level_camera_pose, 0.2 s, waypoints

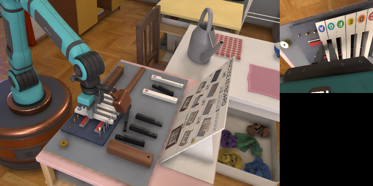R -135 678 666, 0 100 0, 36 0 93, 17. Camera 731, 5 64 76, 100 -8 0
R466669416500600500536500593017

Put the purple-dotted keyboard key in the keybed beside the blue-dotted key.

R467665417
